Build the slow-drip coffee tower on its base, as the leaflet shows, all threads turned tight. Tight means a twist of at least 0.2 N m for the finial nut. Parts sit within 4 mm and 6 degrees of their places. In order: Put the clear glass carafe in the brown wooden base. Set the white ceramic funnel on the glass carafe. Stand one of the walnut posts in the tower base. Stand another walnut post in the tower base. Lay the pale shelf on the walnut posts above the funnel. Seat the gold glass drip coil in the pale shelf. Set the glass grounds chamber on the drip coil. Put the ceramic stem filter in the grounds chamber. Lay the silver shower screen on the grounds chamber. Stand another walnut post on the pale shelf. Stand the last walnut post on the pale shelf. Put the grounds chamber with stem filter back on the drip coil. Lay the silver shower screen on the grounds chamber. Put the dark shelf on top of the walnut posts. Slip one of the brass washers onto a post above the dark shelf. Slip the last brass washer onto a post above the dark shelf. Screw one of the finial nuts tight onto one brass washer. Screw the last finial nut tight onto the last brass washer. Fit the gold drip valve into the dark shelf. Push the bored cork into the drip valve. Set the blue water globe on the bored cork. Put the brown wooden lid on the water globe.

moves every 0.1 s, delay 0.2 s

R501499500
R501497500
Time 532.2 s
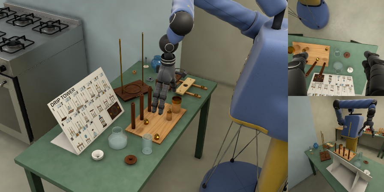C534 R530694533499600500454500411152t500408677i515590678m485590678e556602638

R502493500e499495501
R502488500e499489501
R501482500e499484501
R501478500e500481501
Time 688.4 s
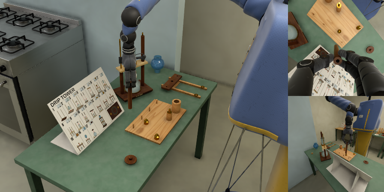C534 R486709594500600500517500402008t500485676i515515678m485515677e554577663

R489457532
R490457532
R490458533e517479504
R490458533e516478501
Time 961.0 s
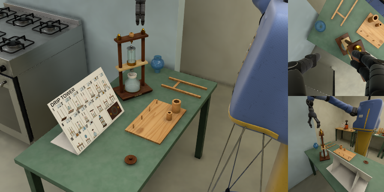C534 R501669708498600498499498400087t500445676i515554678m485554678e609563696

R523533531
R524536528501501500500
R523538527
R522540524501501500500
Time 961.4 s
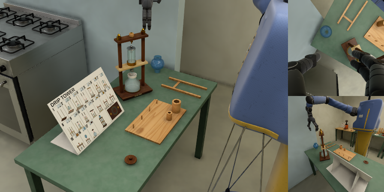C534 R511684722499600498498498400087t500445676i515554678m485554678e616570702

R521541522
R520543519502501500500e507535512
R519544517
R517546515501501500500e505540510
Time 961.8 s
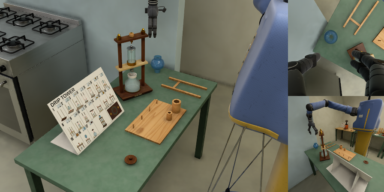C534 R520702734500600499497499400087t500445676i515554678m485554678e621580707

R515547513e503539508
R513548510501501500500
R510547507
R506540503
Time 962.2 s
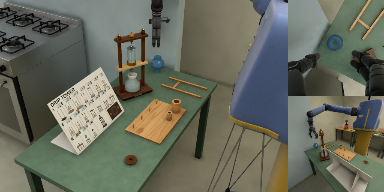C534 R527723740500600499495499400087t500445676i515554678m485554678e624595711

R504531501e496530502
R502516500e497523501
R502505499e497511500
Re498504500
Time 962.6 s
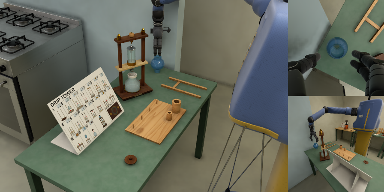C534 R529739743501600500495500400087t500445676i515554678m485554678e624606712

R500497498
Rt500502500i500498500m500498500
R500502497t500506500i500495500m500495500
R500506496500501500500
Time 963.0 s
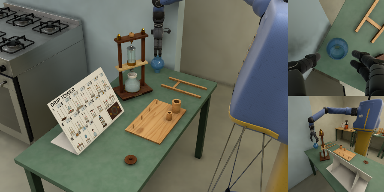C534 R529740742500600500495500400086t500445676i515554678m485554678e625608712

R500511496t500505500i500495500m500495500
R500514497t500505500i500495500m500495500
R500514497t500505500i500495500m500495500
R500514498t500505500i500495500m500495500
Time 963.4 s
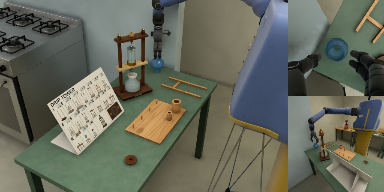C534 R529744742500600500494500400076t500451676i515549678m485549678e624610712

R501511499t500505500i500495500m500495500
R501506499t500505500i500495500m500495500
R501502498t500505500i500495500m500495500
Rt500505500i500495500m500495500
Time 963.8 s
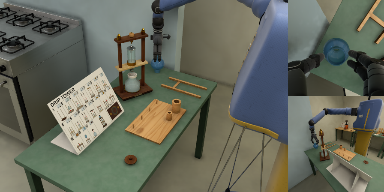C534 R529750741500600500494500400064t500457676i515543678m485543678e622613712

Rt500505500i500495500m500495500
Rt500505500i500495500m500495500
Rt500505500i500495500m500495500
Rt500499500i500495500m500495500
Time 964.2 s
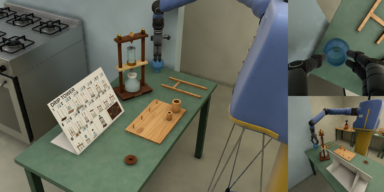C534 R529750741500600500494500400053t500462676i515538678m485538678e622614712

Ri500499500m500495500
Rt500504499i500497499m500498499
Rt500513498i500494499m500496499
Rt500518496i500489498m500492498
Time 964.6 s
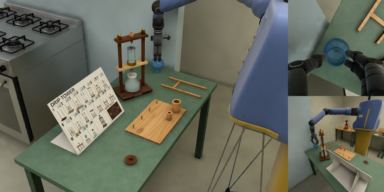C534 R529750741500600500494500400050t500462677i515535678m485533678e622614712

Rt500517495i500488497m500490497
Rt500517495i500486496m500488497
Rt500516496i500486497
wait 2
R500490499
R500479499
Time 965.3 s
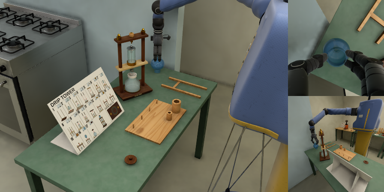C534 R529750741500600500494500400046t500466676i515535678m485534678e622614712

R495464497
R488451494e492481497
R480445491e486478495
R476446489e481477493
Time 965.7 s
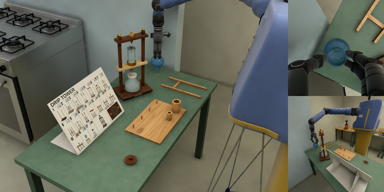C534 R528743741500600500494500400046t500466676i515535678m485534678e624611712

R475448488e479479492
R475448487e478479491
R476448484e477478490
R477448482
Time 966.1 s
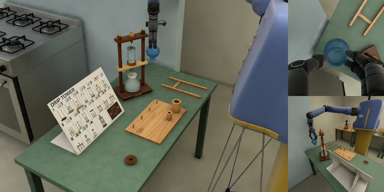C534 R519721737500600500494500400046t500466676i515535678m485534678e620600710

R477448480e478476488
R478449480e477469485
R478450478e476467483
R479449476e476465481
